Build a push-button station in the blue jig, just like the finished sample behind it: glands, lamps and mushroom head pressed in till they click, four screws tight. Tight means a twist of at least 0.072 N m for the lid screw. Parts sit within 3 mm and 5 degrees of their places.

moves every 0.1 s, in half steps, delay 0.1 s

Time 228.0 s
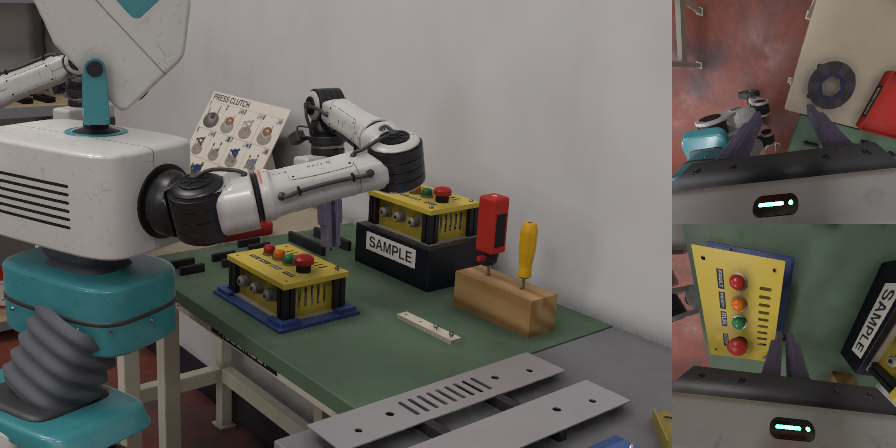C516 R501621644506599491580500560008e527566580 L374609689500600500550500587084e305572687

R422506559
R426508555
R444508541
R462504527
R482502514
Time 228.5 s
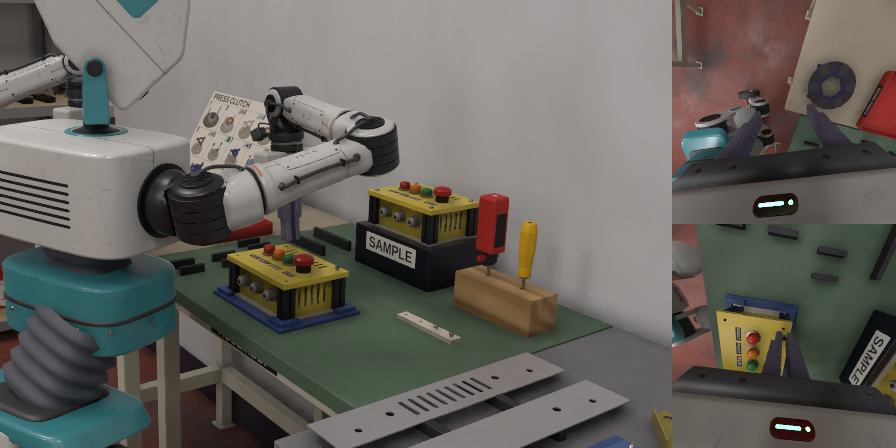C516 R482623658506599491580500560008e519564600 L374609690500600500550500587084e305572687

R496500504
R500500500
hold
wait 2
R501508499
R504514498
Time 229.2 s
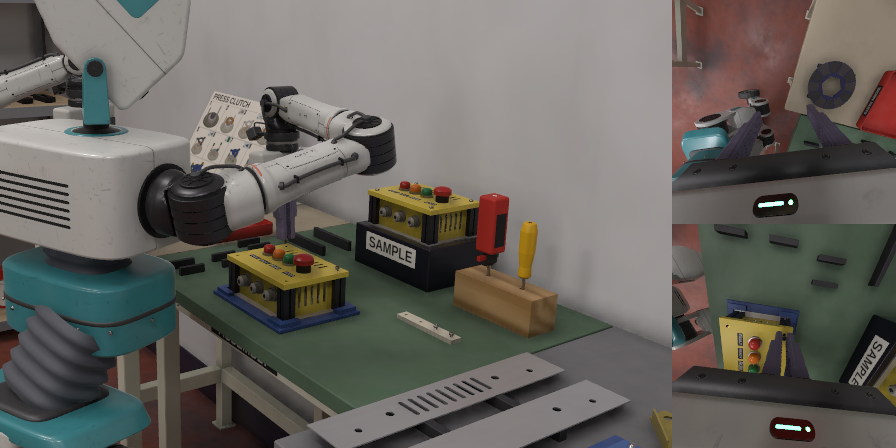C516 R480623659506599492580500560008e517564602 L374609689500600500550500587084e305572687

R503516500
R500514500
hold
hold
hold
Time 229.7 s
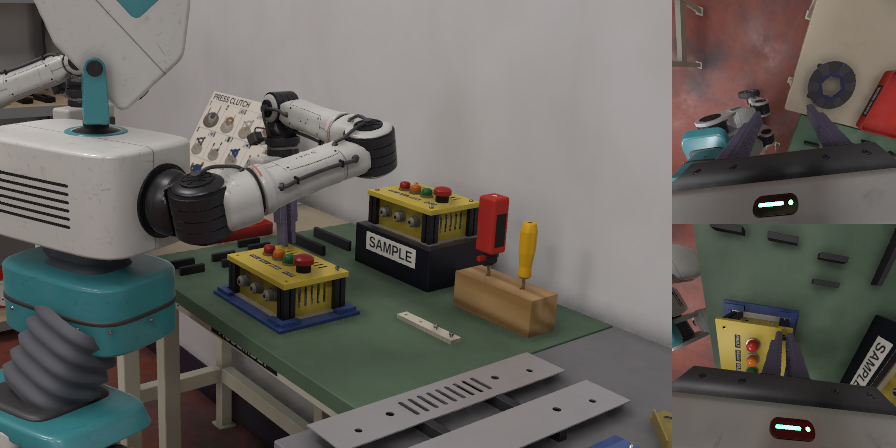C516 R481626659506599492580500560008e518566602 L374609689500600500550500587084e305572687

R500502500
R500498500
R500496500
R499498501
R499502501
R500504500
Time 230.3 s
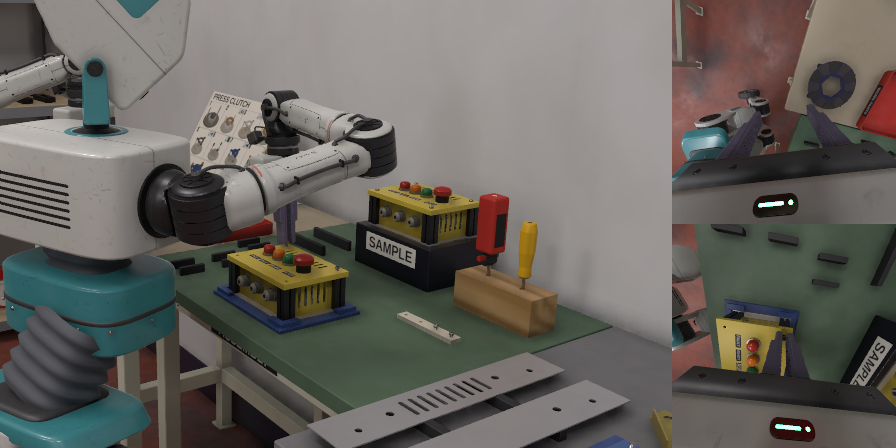C516 R481625659506599492580500560008e518566602 L374609689500600500550500587084e305572687

R500506500
R500506500
hold
R500508500
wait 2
R500502500
R500498500
R501496499
R503498497
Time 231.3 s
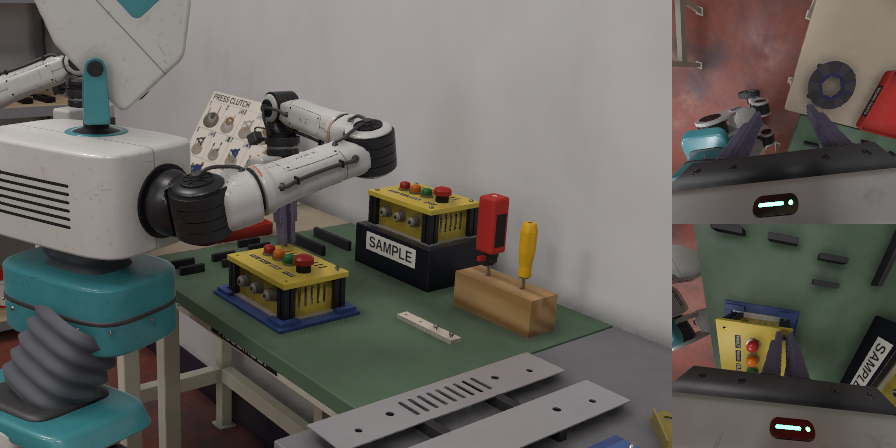C516 R481626659506599492580500560008e518566602 L374609689500600500550500587084e305572687

R503502497
R501506499
R501506499
R501506499
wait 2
R501502499
R501498499
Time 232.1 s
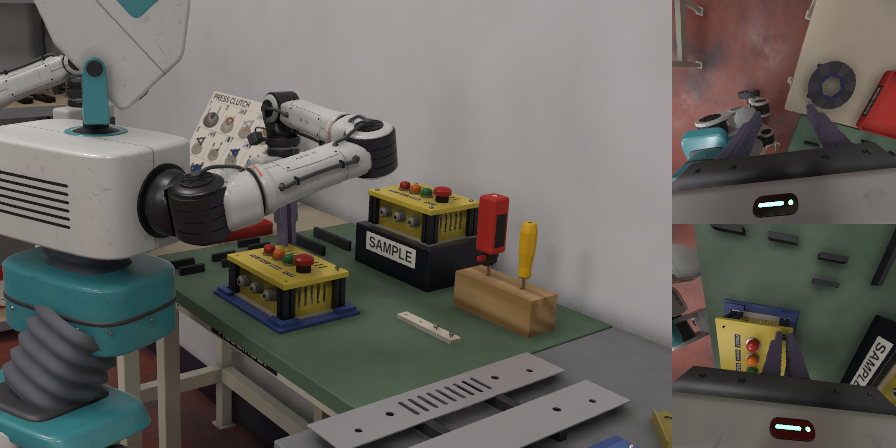C516 R481626659506600492580500560008e518566602 L374609689500600500550500587084e305572687

R500496500
R500498503
R500502503
R501506501
R500506500
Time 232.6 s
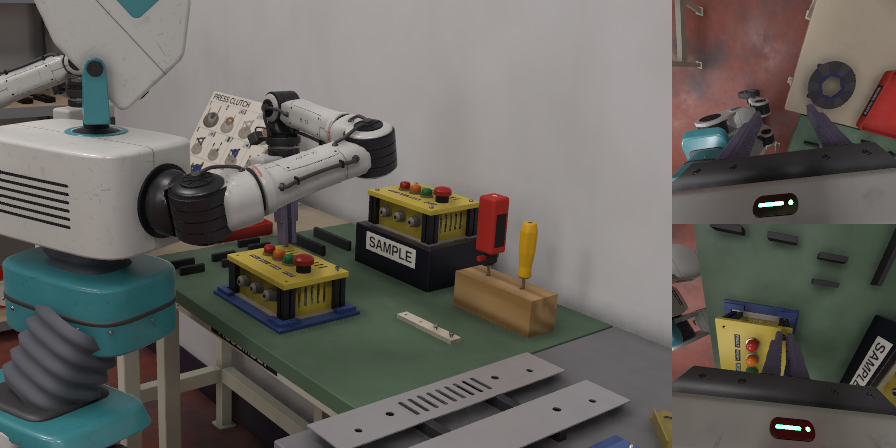C516 R481626659506599492580500560008e518566602 L374609689500600500550500587084e305572687

R500506500
hold
R500508500
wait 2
R500502500
R500498500
R499496499
R497498497
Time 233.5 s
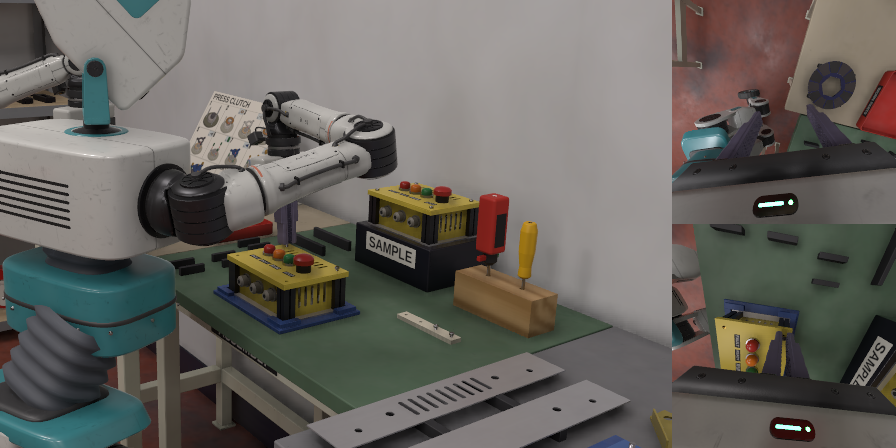C516 R481626659506599492580500560008e518566602 L374609689500600500550500587084e305572687

R497502497
R499506499
R500506500
R500506500
hold
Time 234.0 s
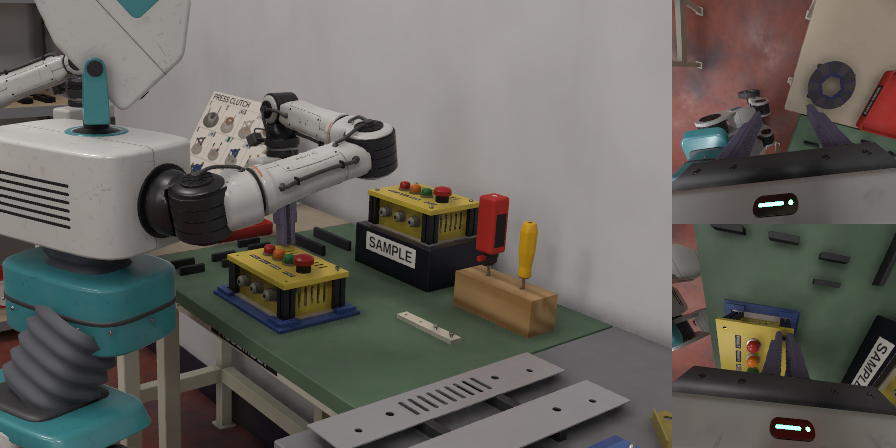C516 R481626659506599492580500560008e518566602 L374609689500600500550500587084e305572687

hold
R500500500500502500516
hold
R500500500500500500500
hold
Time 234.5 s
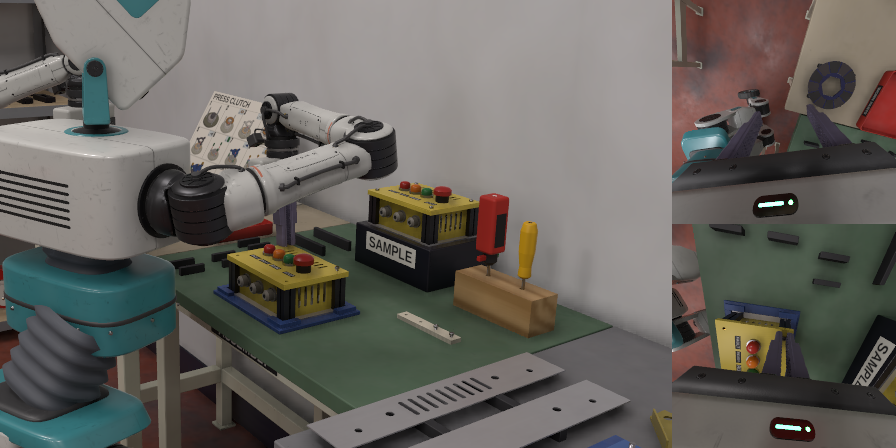C516 R481627659506600492581500559008e518566602 L374609689500600500550500587084e305572687

hold
hold
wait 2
R507480493
R519464485
R544470467e522484452
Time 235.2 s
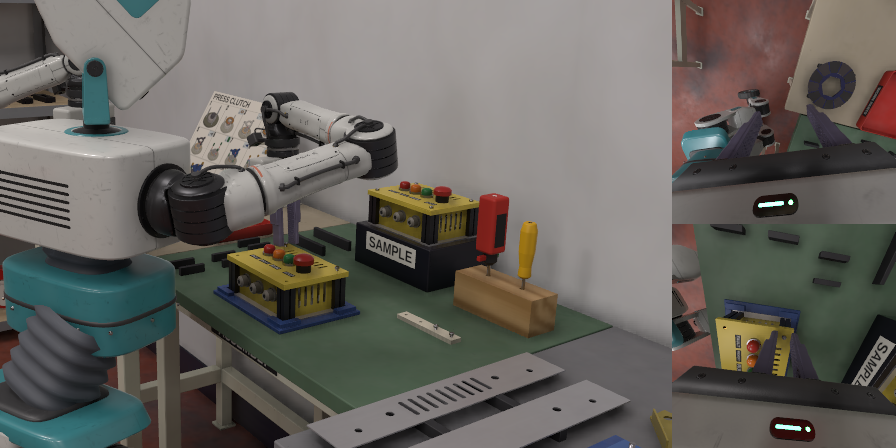C516 R481625658506599492581500559024e518566601 L374609690500600500550500587084e305572687

R567486447500500500503
R576492440
R576494440
R576498440
R576502440
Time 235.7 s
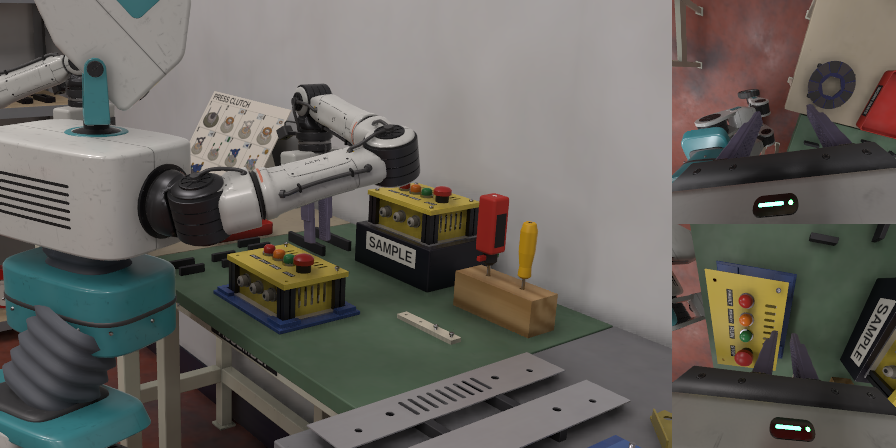C516 R499620645506600493581500559024e526566583 L374609689500600500550500587084e305572687

R576508440
R575514441499500499504
R574520440
R572526441
R572532444e498518434
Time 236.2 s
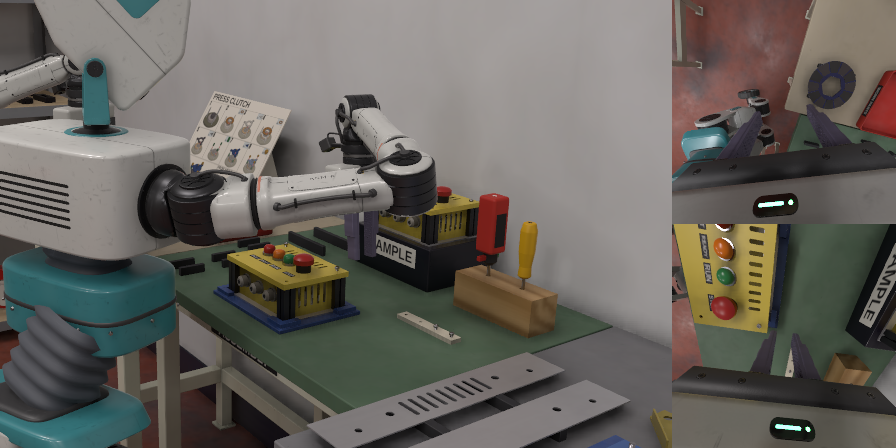C516 R520623628506600492580500559028e531572561 L374609689500600500550500587084e305572687

R572536444e494514438
R569538444
R568540446
R565542449
R561538453
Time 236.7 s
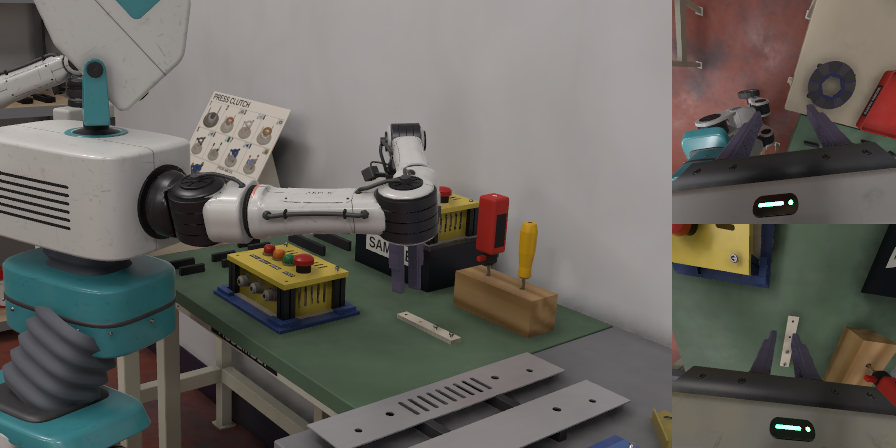C516 R540633612506600492580500559028e529577543 L374609689500600500550500587084e305572687

R548528462
R531520474
R516510488
hold
hold
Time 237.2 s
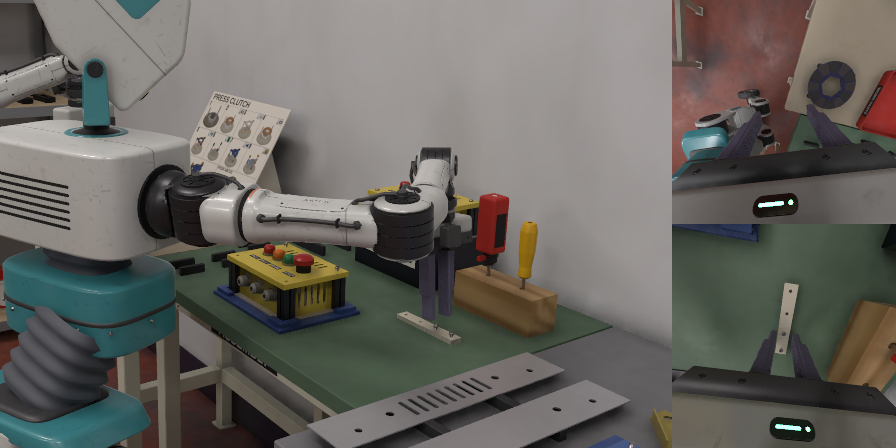C516 R551640603506600492581500559028e527580536 L374609689500600500550500587084e305572687

hold
hold
R499510501
R497520500
R499524499499500501500
R500520500
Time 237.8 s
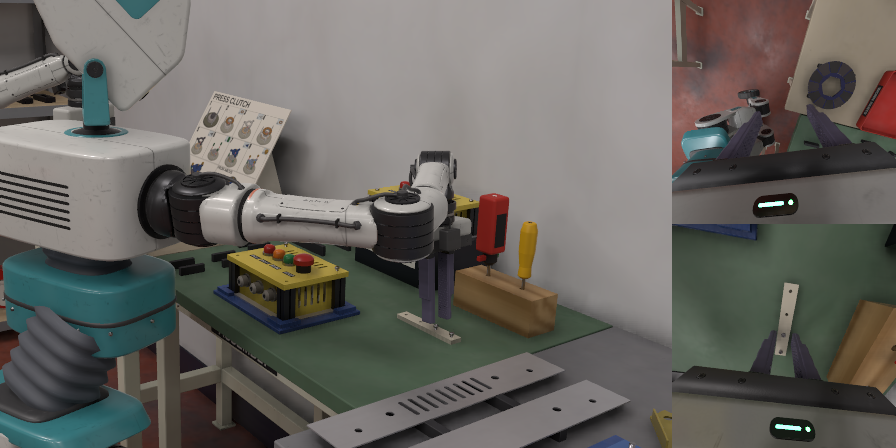C516 R551643603506599492580500559028e527581536 L374609689500600500550500587084e305572687

hold
R500502500
R500500500500500500472
hold
hold
hold
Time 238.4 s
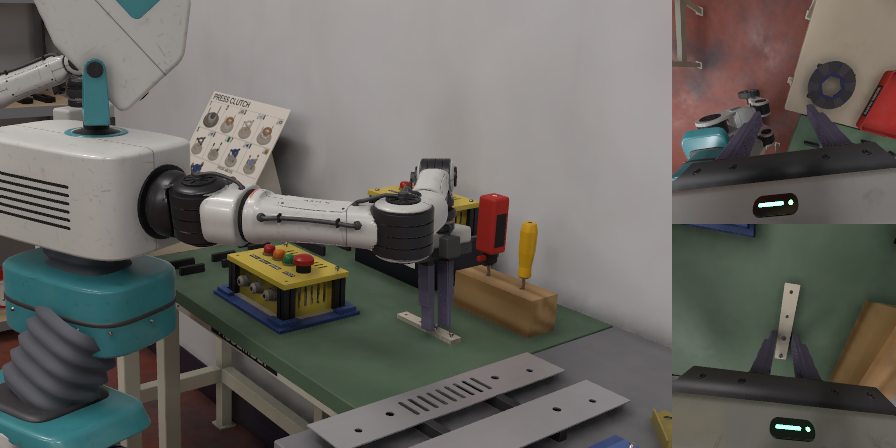C516 R551645603506599491581501559028e527581537 L374609689500600500550500587084e305572687

hold
hold
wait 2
R500478500
R496454502
R472442513
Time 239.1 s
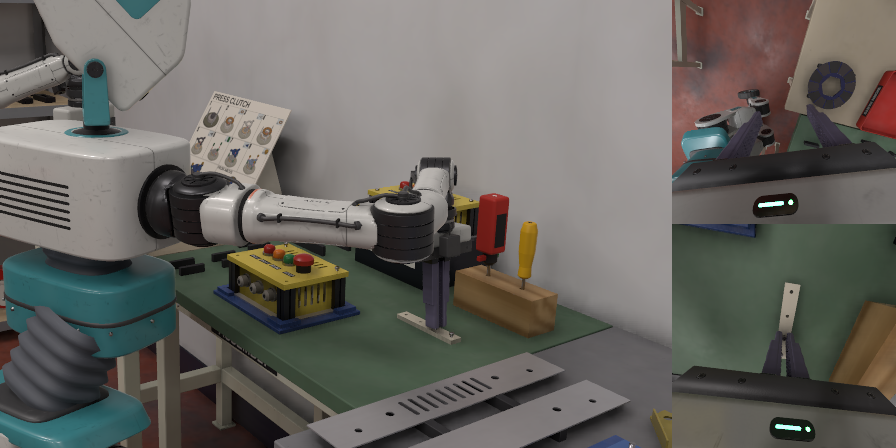C516 R551643603506599491581501559008e527581537 L374609689500600500550500587084e305572687

R447438522
R429444530
R420450535500500500500e507476534
R415452537
R414452535
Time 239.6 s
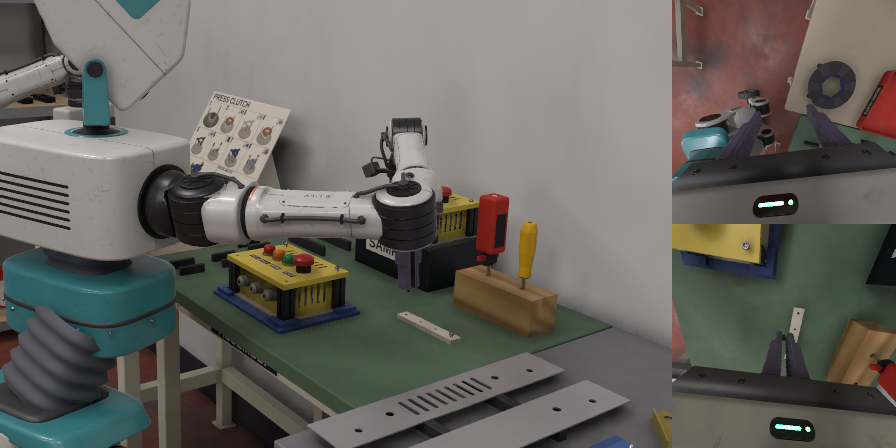C516 R536628610507599492580500559008e529577542 L374609689500600500550500587084e305572687

R413458537
R411462538
R408470538
R407478540e495458565
R404486540e488448567
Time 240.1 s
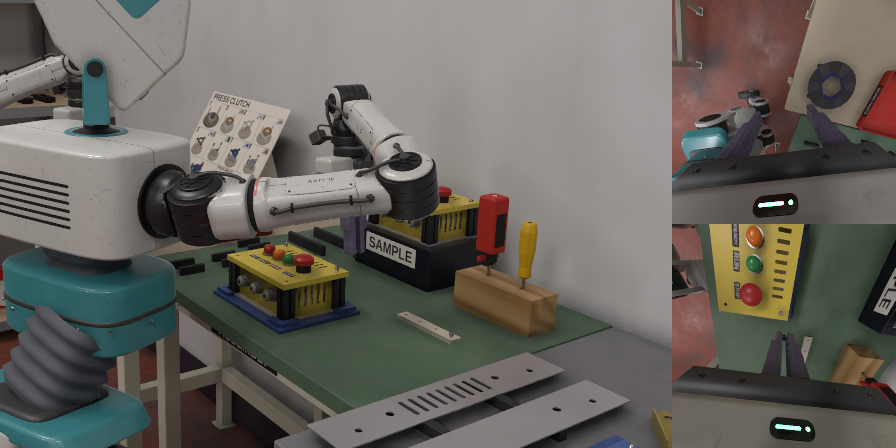C516 R511616620507599491580500559008e530569557 L374609689500600500550500587084e305572687

R404494540e485458570
R406506541e484472574
R406514541e480478579
R404522540e474482582
R407526540
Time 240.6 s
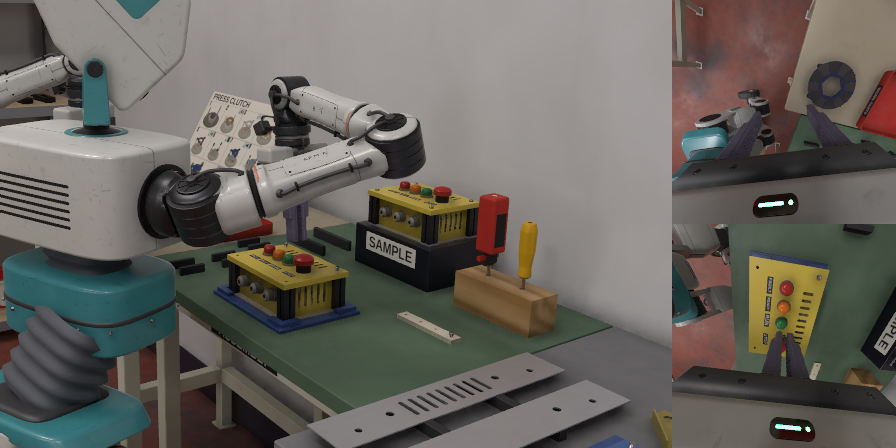C516 R484616631507599491581500559008e525559578 L374609689500600500550500587084e305572687

R410528540
R414526538
R435520530
R457512520
R478506510
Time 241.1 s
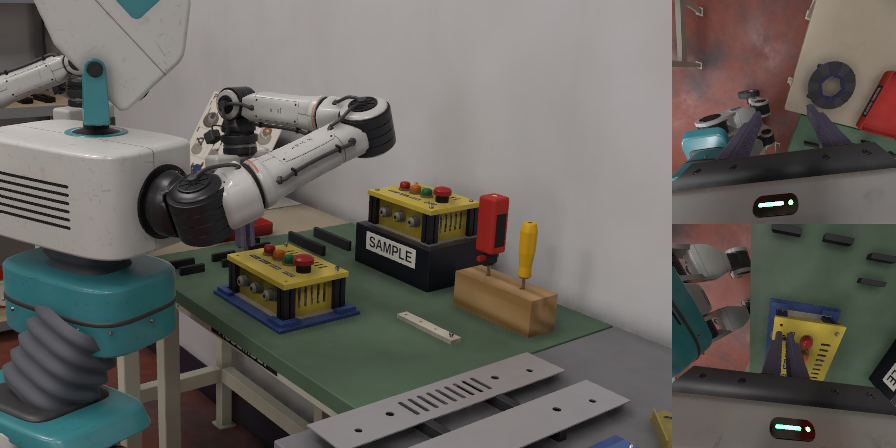C516 R461622641507599491581500559008e515556600 L374609690500600500550500587084e305572687

hold
hold
hold
hold
R501508501
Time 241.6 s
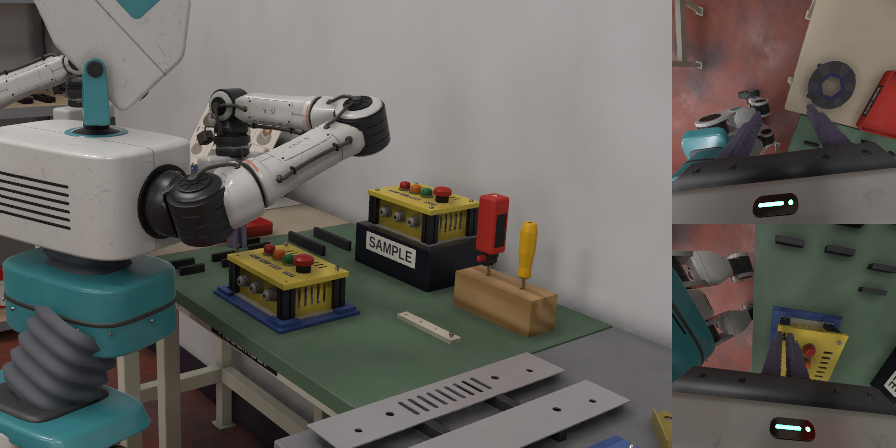C516 R458623642506599492581500559008e514556603 L374609689500600500550500587084e305572687

R500516503
R499518501
R500514500
hold
hold
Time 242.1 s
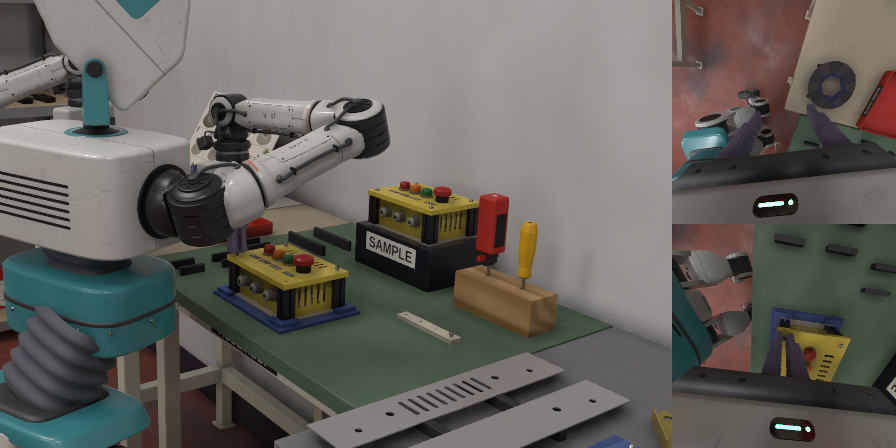C516 R458626643506599492581500559008e514558603 L374609689500600500550500587084e305572687

hold
R501502499
R501498499
hold
R501498499
R501500499
R500504500
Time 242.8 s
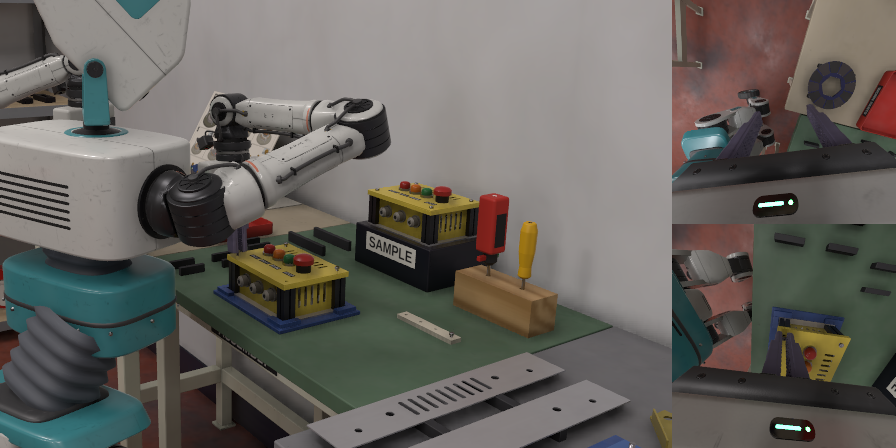C516 R458625642506599492580500559008e514558603 L374609689500600500550500587084e305572687

R500506500
R500506500
hold
hold
R503502500500500500516
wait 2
